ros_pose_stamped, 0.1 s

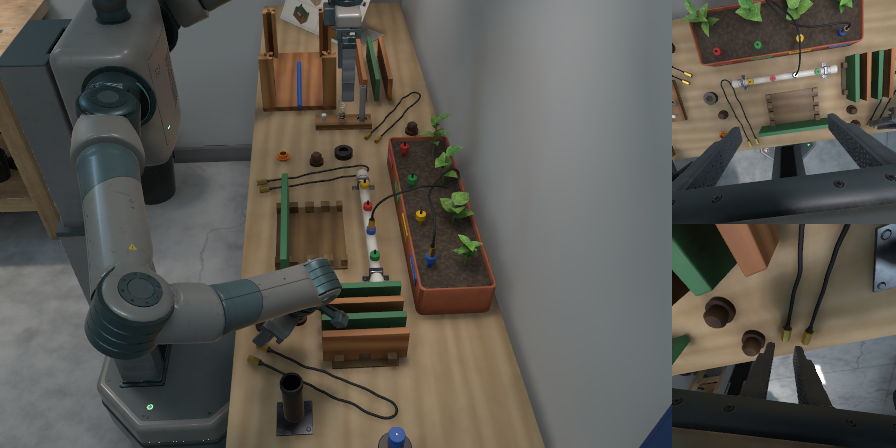R 330 -427 57, -44 24 -87, -48 -88 0, 28. L 520 -57 437, 0 0 -100, 0 -100 0, 128. Base. Camera 438 -1171 1055, 4 73 -68, 100 -6 0
right_pose: {position: {x: 0.3296, y: -0.4266, z: 0.0571}, orientation: {x: -0.936, y: 0.240, z: 0.250, w: 0.063}}
right_gripper: {position: 0.0281}
left_pose: {position: {x: 0.5201, y: -0.0566, z: 0.4373}, orientation: {x: -1.000, y: -0.001, z: 0.001, w: 0.001}}
left_gripper: {position: 0.1280}
base: {forward: 0.0000, left: 0.0000, turn_left: 0.000}

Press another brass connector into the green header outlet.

right_pose: {position: {x: 0.3291, y: -0.4265, z: 0.0525}, orientation: {x: -0.936, y: 0.240, z: 0.250, w: 0.063}}
left_pose: {position: {x: 0.5202, y: -0.0567, z: 0.4373}, orientation: {x: -1.000, y: -0.001, z: 0.001, w: 0.001}}
base: {forward: -0.0001, left: 0.0000, turn_left: 0.000}
